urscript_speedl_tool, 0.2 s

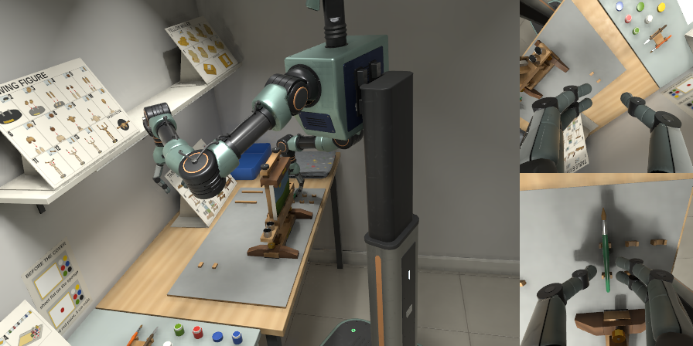R 16 933 1753, 0 100 0, 95 0 -30, 26, tips 0 -22 145, 12 21 147, -12 21 147. L -358 575 1217, -1 100 0, -88 -1 -48, 41, tips 0 29 145, 12 -29 147, -12 -28 146. Base. Camera 992, -6 42 90, 99 15 0

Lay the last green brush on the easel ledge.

speedl(in_tool([0.000, -0.002, 0.087, 0.00, 0.00, 0.00]), a=5) # right
rq_move(202) # right
set_thumb([0.000, 0.000, 0.000]) # right
set_index([0.000, 0.000, 0.000]) # right
set_middle([0.000, 0.000, 0.000]) # right
speedl(in_tool([0.000, 0.000, 0.000, 0.00, 0.00, 0.00]), a=5) # left
rq_move(172) # left
set_thumb([0.000, 0.000, 0.000]) # left
set_index([0.000, 0.000, 0.000]) # left
set_middle([0.000, 0.000, 0.000]) # left
set_base([0.000, 0.000, 0.00])
